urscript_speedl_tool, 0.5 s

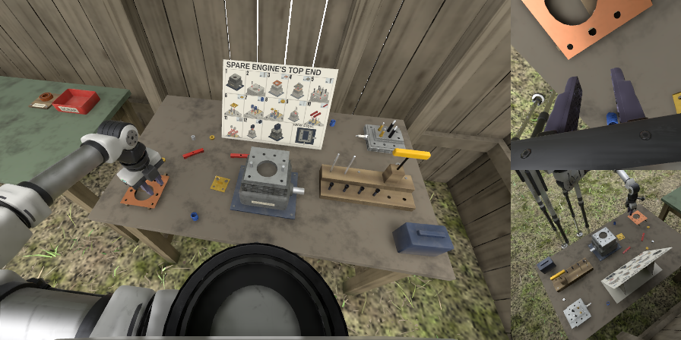R -316 596 368, 1 100 0, 49 0 87, 32. Base. Head 0 54. Camera 694, 0 81 59, 100 0 0

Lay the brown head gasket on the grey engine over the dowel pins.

speedl(in_tool([0.119, -0.079, 0.054, 0.00, -0.01, -0.57]), a=5)
rq_move(180)
set_base([0.000, 0.000, 0.000])
set_head([0.00, 0.00])
